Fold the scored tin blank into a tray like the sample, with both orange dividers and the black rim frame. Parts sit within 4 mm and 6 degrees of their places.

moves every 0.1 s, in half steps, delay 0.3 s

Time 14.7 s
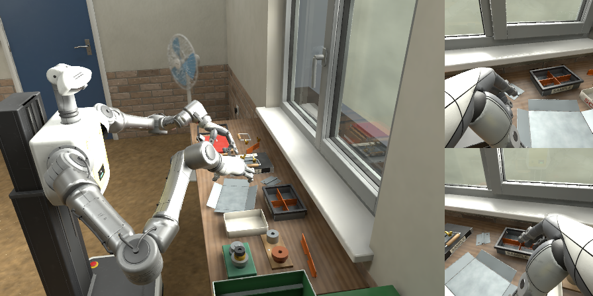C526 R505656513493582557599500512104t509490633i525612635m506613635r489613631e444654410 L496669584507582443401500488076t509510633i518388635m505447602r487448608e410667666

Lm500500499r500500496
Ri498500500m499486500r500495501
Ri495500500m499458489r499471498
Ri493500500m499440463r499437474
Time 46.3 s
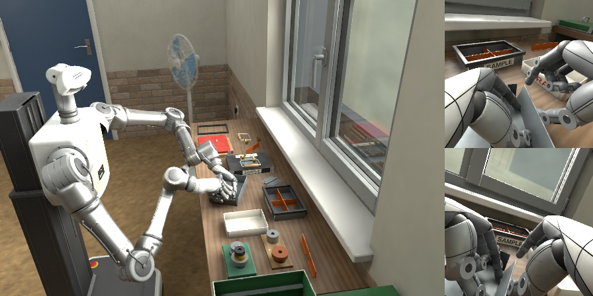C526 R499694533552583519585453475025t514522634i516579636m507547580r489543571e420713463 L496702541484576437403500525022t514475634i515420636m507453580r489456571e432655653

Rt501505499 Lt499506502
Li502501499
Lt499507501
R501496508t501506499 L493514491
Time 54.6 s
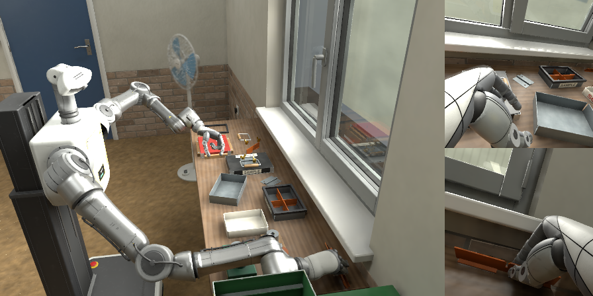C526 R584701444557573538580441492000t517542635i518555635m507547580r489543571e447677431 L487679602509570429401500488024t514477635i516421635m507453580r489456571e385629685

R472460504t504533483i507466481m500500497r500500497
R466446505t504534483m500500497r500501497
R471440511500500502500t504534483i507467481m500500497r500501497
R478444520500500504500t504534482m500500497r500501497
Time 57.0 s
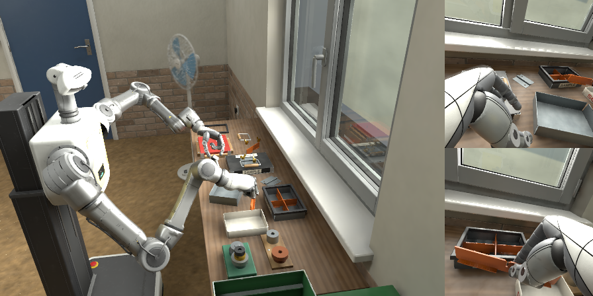C526 R523684523533589533593476472000t517543634i518555635m507549568r489546560e434705468 L487679602509570429401500488024t514477635i516421635m507453580r489456571e386629685

R440498588501504514500t503534482e548456522
R445502581501504514500t503534482e546456524
R455512564501502512500t503534483e534466519
R468518545501500510500t503534483e521478512
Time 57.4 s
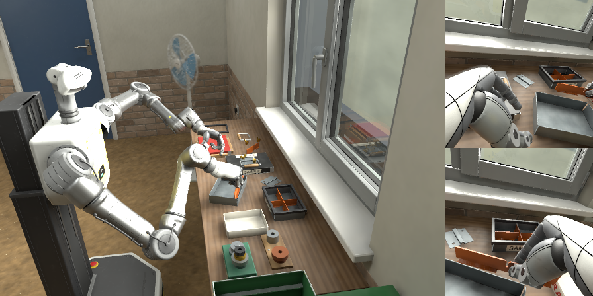C526 R511684541527591533593484468000t517543634i518555635m507549568r489546560e441699473 L487679602509570429401500488024t514477635i516421635m507453580r489456571e386629685

R482514524t503534483e510488505
R493504507t503534482
Rt503534482
Rt503534482
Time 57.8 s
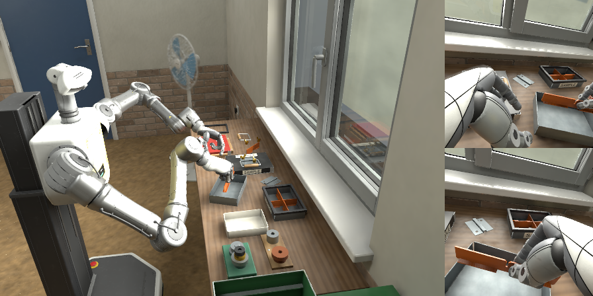C526 R501687555520592533593492465000t517543634i518555635m507549568r489546560e448692477 L487679602509570429401500488024t514477635i516421635m507453580r489456571e386629685

Rt503534482
Rt503534482
Rt503534482
R498500498t503534483
Rt503534483
Rt503534482
Rt503534482
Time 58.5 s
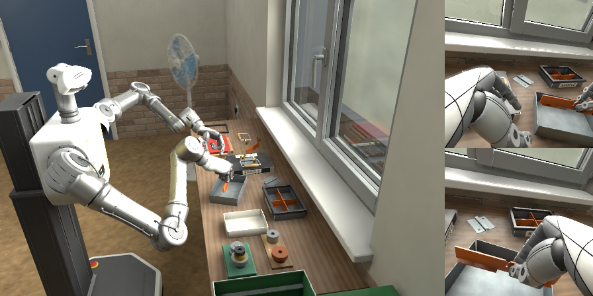C526 R500687556519592533594493465000t517543634i518555635m507549568r489546560e449692477 L487679602509570429401500488024t514477635i516421635m507453580r489456571e386629685

Rt503534482
R500502496500502498500t503534482
R499508494498506496500t503534482
R498516496498508498500t503534482
R498520498t503534482
R498522498t503534482
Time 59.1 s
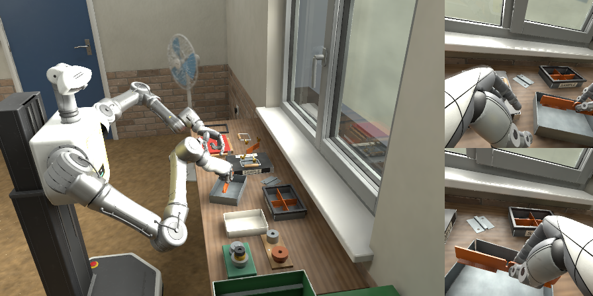C526 R501688555521592532593492464000t517543634i518555635m507549568r489546560e448692477 L487679602509570429401500488024t514477635i516421635m507453580r489456571e386629685

R498524496t503534483
R498524498t503534483
R500526498t503534482
R500526498t503534482
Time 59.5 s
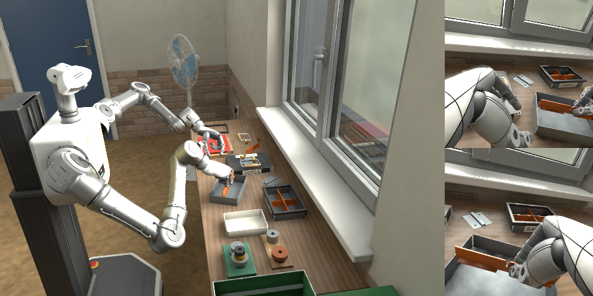C526 R500692555522593531592491462000t517543634i518555635m507549568r489546560e446694477 L487679602509570429401500488024t514477635i516421635m507453580r489456571e386629685

R498524498t503534482e495506488
R498518498t503534482
Rt503534482
R498500498t503534482
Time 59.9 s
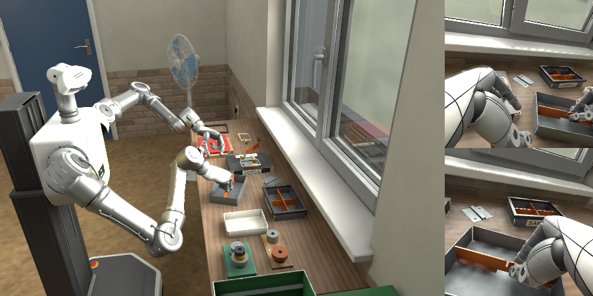C526 R501699555522593531592491462000t517543634i518555635m507549568r489546560e444697475 L487679602509570429401500488024t514477635i516421635m507453580r489456571e386629685

Rt503534482
Rt503534482
R500498498t501518493i503482492
R500500498t500499500i500499500
Ri499500500
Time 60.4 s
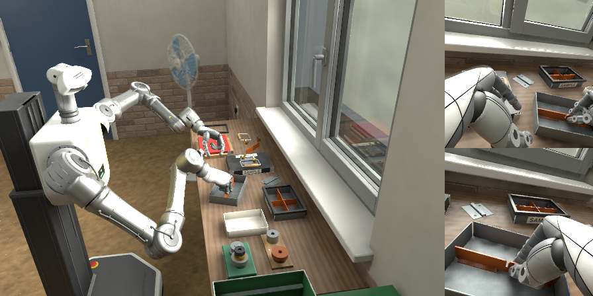C526 R500700555522593531592491462000t517543634i518555635m507549568r489546560e444697474 L487679602509570429401500488024t514477635i516421635m507453580r489456571e386629685

R498500498t500499500i499500500
Ri500500499
Rt500500499i500501499
R498496498t499496499i499506499m500500501r500500501
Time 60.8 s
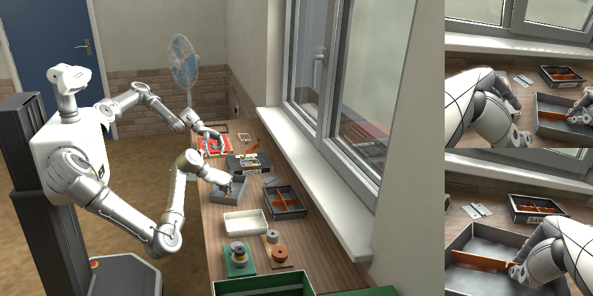C526 R501701555522593531592491462000t517542634i518557636m507549568r489546560e444697474 L487679602509570429401500488024t514477635i516421635m507453580r489456571e386629685

R498492498t499492499i498514499m500499506r500498505
R500486500t498488500i498518497m500498508r500499506
R500478500t498488501i499515500m500500505r500499506
R498466496502498498500t498490501i499510501m500500502r500499506 L500498502504502500500
